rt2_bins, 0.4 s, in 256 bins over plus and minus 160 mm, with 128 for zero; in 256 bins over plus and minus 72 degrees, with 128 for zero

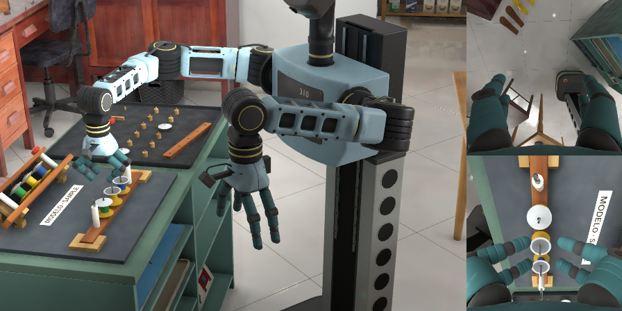R 577 -211 110, 1 0 -100, 74 -68 0, 33, tips 19 -24 109, 19 24 109, -19 24 109, -19 -24 109. L 519 404 276, 0 0 -100, 0 -100 0, 112, tips 19 66 131, 19 -66 131, -19 -66 131, -19 66 131. Base. Camera 1094 1363 947, -45 -78 -43, -86 51 -2

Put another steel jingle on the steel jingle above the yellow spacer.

0 88 53 131 128 128 128 181 128 128 128 128 128 128 128 128 128 128 128 128 128 127 128 128 128 128 0 128 128 128 128 128 128 128 128 128 128 128 128 128 128 128
